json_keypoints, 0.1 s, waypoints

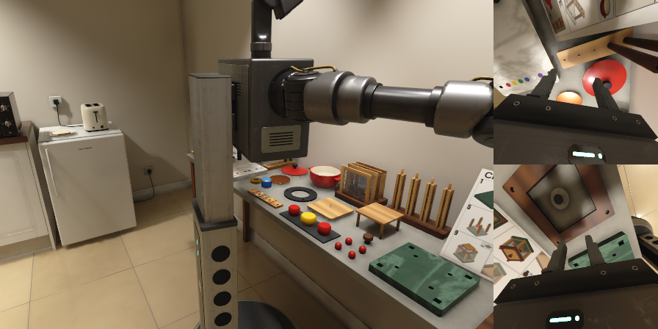R 451 -578 114, -1 0 -100, -99 10 1, 36. L 342 560 132, 0 0 -100, 96 -28 0, 68. Base. Camera -288 -900 587, 29 90 -33, 95 -31 0
{"right": {"points": [452.5, -578.4, 234.1, 479.0, -581.2, 113.9, 423.4, -575.6, 114.4]}, "left": {"points": [341.2, 559.8, 252.2, 384.2, 547.4, 132.4, 299.3, 572.3, 132.1]}, "base": [0.0, 0.0, 0.000]}

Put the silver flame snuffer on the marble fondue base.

{"right": {"points": [460.8, -643.5, 196.0, 488.4, -648.8, 76.0, 433.5, -638.1, 75.9]}, "left": {"points": [341.3, 560.7, 250.4, 384.3, 547.8, 130.7, 299.6, 573.3, 130.2]}}
